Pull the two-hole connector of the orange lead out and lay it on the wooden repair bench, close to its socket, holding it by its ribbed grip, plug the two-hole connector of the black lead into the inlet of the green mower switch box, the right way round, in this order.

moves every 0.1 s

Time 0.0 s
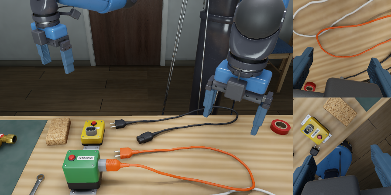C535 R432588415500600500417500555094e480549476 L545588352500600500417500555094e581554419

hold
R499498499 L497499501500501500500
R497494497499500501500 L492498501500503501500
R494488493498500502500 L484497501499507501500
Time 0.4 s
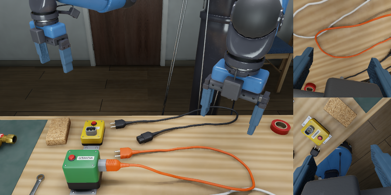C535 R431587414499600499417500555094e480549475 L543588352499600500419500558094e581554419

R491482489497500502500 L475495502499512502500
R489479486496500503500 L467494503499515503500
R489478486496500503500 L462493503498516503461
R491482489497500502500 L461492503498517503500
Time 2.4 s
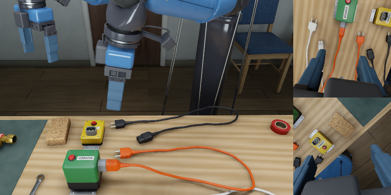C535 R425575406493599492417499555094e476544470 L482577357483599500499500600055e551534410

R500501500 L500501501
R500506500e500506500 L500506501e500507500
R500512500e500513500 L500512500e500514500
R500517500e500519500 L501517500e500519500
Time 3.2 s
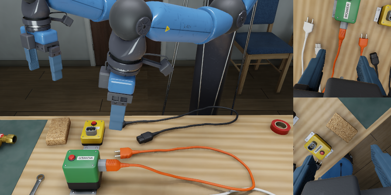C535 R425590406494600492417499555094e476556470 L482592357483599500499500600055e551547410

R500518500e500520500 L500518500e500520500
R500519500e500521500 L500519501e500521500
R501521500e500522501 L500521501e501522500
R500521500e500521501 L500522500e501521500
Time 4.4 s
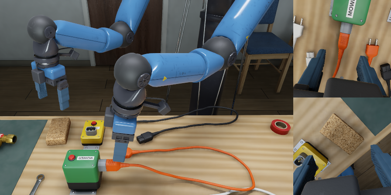C535 R425616406493599492417499555094e476584470 L482618357483598500499500600055e551574410

L500504501
hold
R501500501
hold
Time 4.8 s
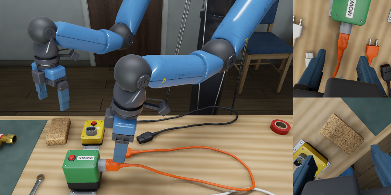C535 R425617406493599492417499555094e476585470 L482618358483599500499500600055e551576410

hold
L499504499500500500483
L497508500
L494513500
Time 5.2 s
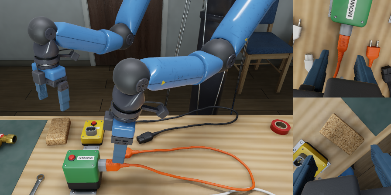C535 R425617406493599492417499555094e476585470 L481621357483599500499500600039e550576410

L492518500
L493520500
L494519500
L495515500
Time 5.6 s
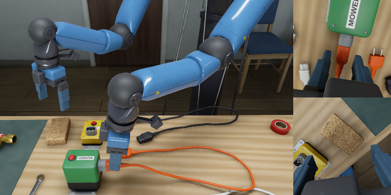C535 R425617406493599492417499555094e476585470 L478630357483599500499500600038e549574410

L497512501
L499508501
L500505500
L500502500
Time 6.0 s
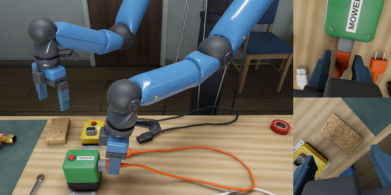C535 R425617406493599492417499555094e476585470 L477633357483599500499500600038e548574410

hold
L500500500500500500462
hold
hold
hold
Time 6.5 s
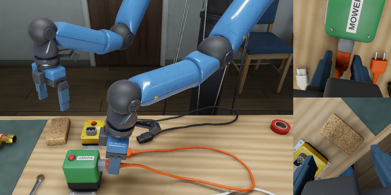C535 R425617406493599492417499555094e476585470 L477633357483599500499500600027e548574409

hold
hold
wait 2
L501500500
L503500500
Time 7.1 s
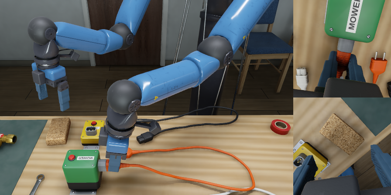C535 R425617406493599492417499555094e476585470 L477633357483599500499500600019e548574409

L506500500
L510500500
L514500500
L518500500
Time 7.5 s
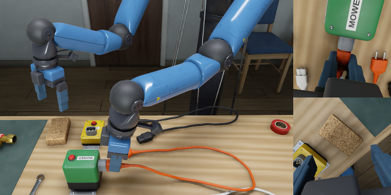C535 R424617406494600492417499556094e475585470 L478633357481598500499500600019e550576410

L521500500
L520500500
L512500500
R498500501 L502500500
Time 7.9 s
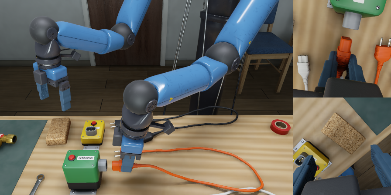C535 R426616406493599492417499555094e476585470 L486633357482598500498500600019e554580411

hold
R497501501 L497500501
hold
hold
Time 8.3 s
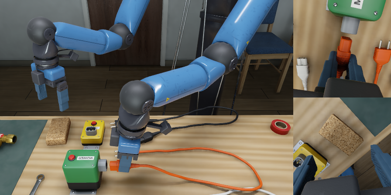C535 R425617406494599492417499556094e475585470 L484633357483599500499500600019e554579411

hold
L502499500
R501500499 L501500500
L500501499
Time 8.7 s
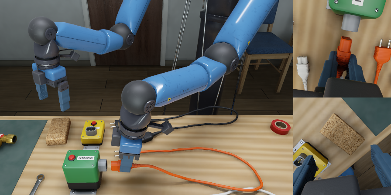C535 R425617406493599492417499555094e476585470 L485634357483599500499500600019e554580411

L500503497
L501506494
L502512489
L502516485
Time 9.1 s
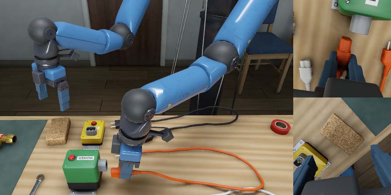C535 R425617406493599492417499555094e476585470 L485638354483599500499500600019e553578409

L502517485
L501516489
R500500501 L501513494
L501509498
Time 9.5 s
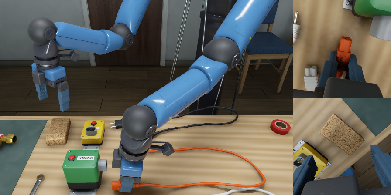C535 R425617406493599492417499555094e476585470 L486645349483599500499500600019e551573405

R500499501 L501506500
L500503500500500500519
hold
hold
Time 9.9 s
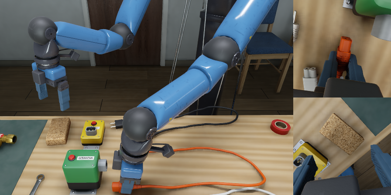C535 R425617406493599492417499555094e476585470 L486646349483599500499500600019e551572405

hold
hold
hold
hold
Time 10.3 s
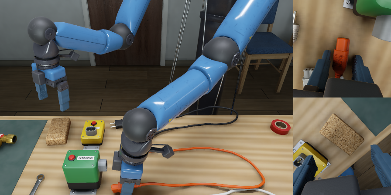C535 R425617406493599492417499555094e476585470 L486646349483599500499500600038e551573405

hold
hold
hold
L501496500
L501491501
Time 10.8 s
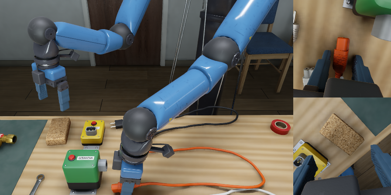C535 R425617406493599492417499555094e476585470 L486645349483599500499500600038e551573405

L502484501
L504479503500499501516
L506479509500498501500
L509482517500496501500
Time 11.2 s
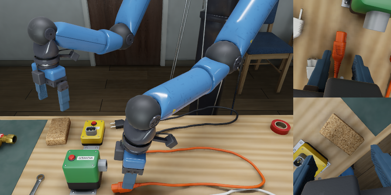C535 R425617406493599492417499555094e476585470 L487637351482598499497500600038e554578408

L512489528500493501500
L514495537500490501500
L515498542500489501500
L516500543500489502500
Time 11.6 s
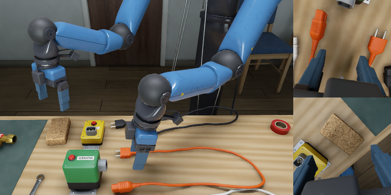C535 R425617406494599492417499555094e476585470 L493634366480598496483500599054e563590421

L517501543500489502500
L517500543500489502500
L516500544500489502500
L516501543500489502500
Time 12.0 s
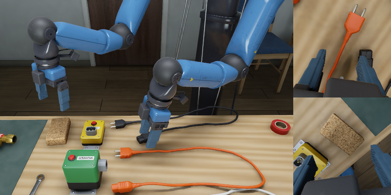C535 R425617406493599492417499555094e476585470 L501633385478597492467500594054e575599436

L515501539500490501500
L513500535500491501500
L509500525500494501500
L506500515500496501500
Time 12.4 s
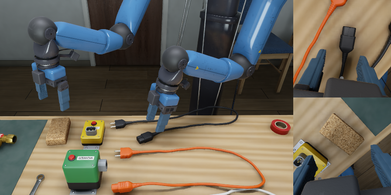C535 R425617406493599492417499555094e476585470 L506633400477597488454500589054e585603445

L503500507
hold
hold
L498503499500500500493
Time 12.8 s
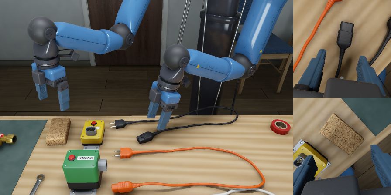C535 R425617406493599492417499555094e476585470 L507634402477596488453500588054e586603446

L495507498
L491513497500500499500
L489517496
L489519496
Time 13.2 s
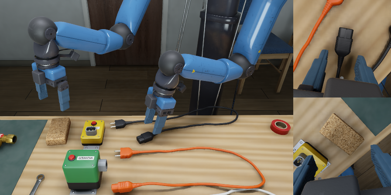C535 R425617406493599492417499555094e476585470 L504639400478597488453500588047e584603445

L491518496
L494515497
L497511499
L499507500
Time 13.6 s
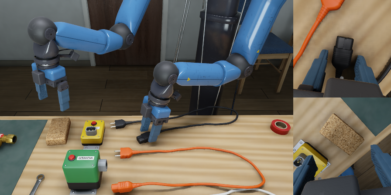C535 R425617406493599492417499555094e476585470 L501646399478597488453500588047e583603444

L499504499
L499502500501500500500
hold
L501500500
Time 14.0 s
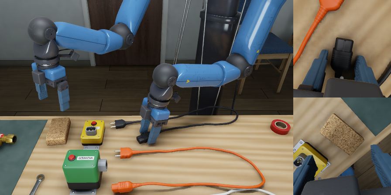C535 R425617406493599492417499555094e476585470 L500647399478597488453499588047e582603444

L501500500500500500460
L500500500500500500460
L500500500500500500460
hold
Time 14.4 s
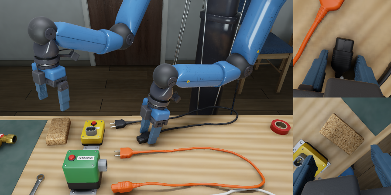C535 R425617406493599492417499555094e476585470 L500647399478597489453499588044e582603444

L500499500500500500460
L500499500500500500468
hold
hold
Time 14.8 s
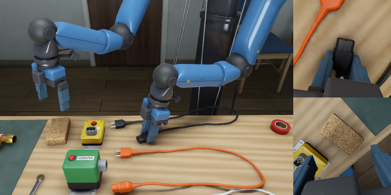C535 R425617406493599492417499555094e476585470 L500647399478597489453499588031e582603444

L500495500
L500490500499500500500
L500485499498501499500
L499482497497501499500
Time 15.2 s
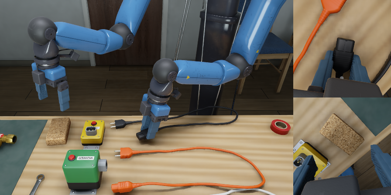C535 R425617406493599492417499555094e476585470 L500643398478597487453501588031e582602444

L498484492493502498500
L497488488489503497500
L497492485486503496500
L496496484484504496500
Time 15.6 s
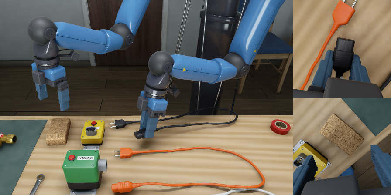C535 R425617406493599492417499555094e476585470 L499638392482594470458520588031e580602444

L495497483483504496500
L496497483483504496500
L496497483483504496500
L496497483483505496500
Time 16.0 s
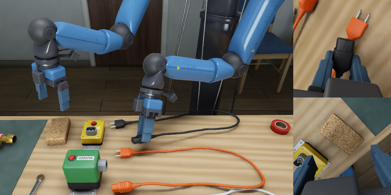C535 R425617406493599492417499555094e476585470 L497637385485584448465545583031e579602445

L496496483483505496500
L496496484483504496500
L495496484483504496500
L495495484483504496500
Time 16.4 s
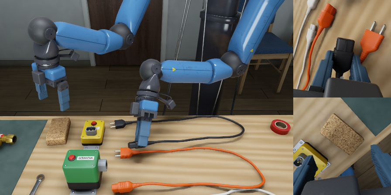C535 R425617406493599492417499555094e476585470 L495635377486569429474567570031e578602446

L495495484483504495500
L495495484483504495500
L495495485483505496500
L495494485483505496500
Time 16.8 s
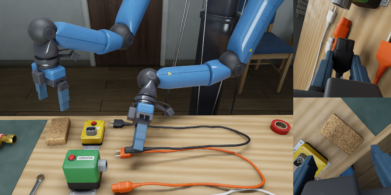C535 R425617406493599492417499555094e476585470 L492633370485549414484584552031e577601446

L495494485483504496500
L494494485483504496500
L494495486483505496500
L495495486484505496500
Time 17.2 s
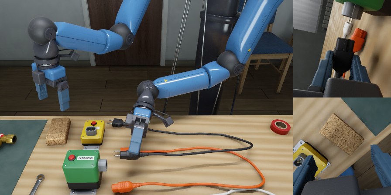C535 R425617406493599492417499555094e476585470 L490631363481527406492595529031e575601445

L495495486484504496500
L495495487484504496500
L494497489485504496500
L493500491488503497500
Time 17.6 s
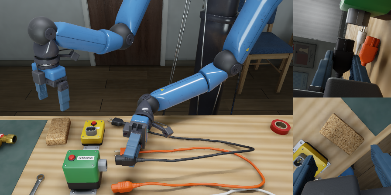C535 R425617406493599492417499555094e476585470 L487630358476506403499600506031e572600443

L492504494493502498500
L493507497496501498500
L495506499
L496505500
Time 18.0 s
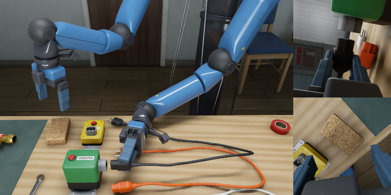C535 R425617406493599492417499555094e476585470 L484632356475501403501600501031e566597440

hold
hold
hold
L499499500
L498499500500501501500
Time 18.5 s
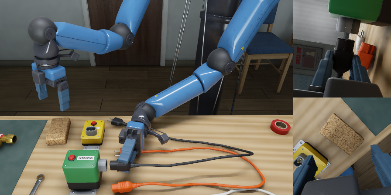C535 R425617406493599492417499555094e476585470 L484633357475501403501600501031e565596440

L495499500
L494499499
L493499500
L494500500
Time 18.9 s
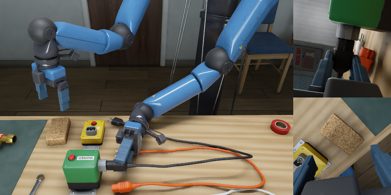C535 R425617406493599492417499555094e476585470 L481633356474501403500600501031e562595439

L496500500
L497499500
L498499500
hold
R500500500
